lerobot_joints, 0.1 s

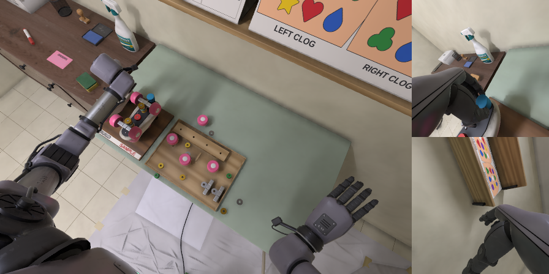R joints -26 1 136 124 21 -151, 443 -255 299, 75 -49 -44, 58 16 80, 96, tips 15 -12 123, 26 105 124, 5 106 125, -16 106 122, -40 102 103. L joints 5 39 85 6 -72 61, 463 608 159, 0 0 -100, -52 -86 0, 22, tips 15 -28 124, 22 -66 125, 5 -63 125, -11 -40 61, -27 -38 56. Torso joints 602. Base. Head 33 69. Camera 207 30 869, 30 20 -93, 54 -84 0
{"right_j1.pos": -26.4, "right_j2.pos": 0.6, "right_j3.pos": 136.0, "right_j4.pos": 123.6, "right_j5.pos": 21.0, "right_j6.pos": -151.0, "right_grip.pos": 100, "right_thumb_x.pos": 15.0, "right_thumb_y.pos": -12.0, "right_thumb_z.pos": 123.1, "right_index_x.pos": 25.9, "right_index_y.pos": 105.4, "right_index_z.pos": 124.4, "right_middle_x.pos": 5.0, "right_middle_y.pos": 106.2, "right_middle_z.pos": 125.3, "right_ring_x.pos": -16.1, "right_ring_y.pos": 106.2, "right_ring_z.pos": 121.7, "right_little_x.pos": -39.7, "right_little_y.pos": 102.0, "right_little_z.pos": 103.2, "left_j1.pos": 5.0, "left_j2.pos": 38.6, "left_j3.pos": 85.1, "left_j4.pos": 6.5, "left_j5.pos": -71.5, "left_j6.pos": 60.9, "left_grip.pos": 23, "left_thumb_x.pos": 15.1, "left_thumb_y.pos": -27.6, "left_thumb_z.pos": 123.7, "left_index_x.pos": 22.2, "left_index_y.pos": -66.3, "left_index_z.pos": 125.3, "left_middle_x.pos": 5.0, "left_middle_y.pos": -63.3, "left_middle_z.pos": 124.8, "left_ring_x.pos": -11.4, "left_ring_y.pos": -40.3, "left_ring_z.pos": 60.6, "left_little_x.pos": -27.1, "left_little_y.pos": -37.7, "left_little_z.pos": 55.7, "t1.pos": 601.6, "forward.pos": 0.0, "left.pos": 0.0, "turn_left.pos": 0.0, "pan.pos": 32.9, "tilt.pos": 68.8}

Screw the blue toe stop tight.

{"right_j1.pos": -26.3, "right_j2.pos": 0.4, "right_j3.pos": 135.9, "right_j4.pos": 123.4, "right_j5.pos": 20.9, "right_j6.pos": -151.0, "right_grip.pos": 100, "right_thumb_x.pos": 15.0, "right_thumb_y.pos": -11.9, "right_thumb_z.pos": 123.1, "right_index_x.pos": 25.9, "right_index_y.pos": 105.4, "right_index_z.pos": 124.4, "right_middle_x.pos": 5.0, "right_middle_y.pos": 106.2, "right_middle_z.pos": 125.3, "right_ring_x.pos": -16.1, "right_ring_y.pos": 106.2, "right_ring_z.pos": 121.8, "right_little_x.pos": -39.7, "right_little_y.pos": 102.0, "right_little_z.pos": 103.2, "left_j1.pos": -1.5, "left_j2.pos": 46.9, "left_j3.pos": 87.9, "left_j4.pos": 24.2, "left_j5.pos": -56.9, "left_j6.pos": 40.3, "left_grip.pos": 8, "left_thumb_x.pos": 16.0, "left_thumb_y.pos": -40.6, "left_thumb_z.pos": 120.4, "left_index_x.pos": 21.4, "left_index_y.pos": -59.2, "left_index_z.pos": 123.5, "left_middle_x.pos": 5.0, "left_middle_y.pos": -56.5, "left_middle_z.pos": 122.0, "left_ring_x.pos": -11.4, "left_ring_y.pos": -41.3, "left_ring_z.pos": 58.1, "left_little_x.pos": -27.1, "left_little_y.pos": -37.7, "left_little_z.pos": 53.7, "t1.pos": 601.6, "forward.pos": 0.0, "left.pos": -0.1, "turn_left.pos": 0.0, "pan.pos": 32.8, "tilt.pos": 68.8}
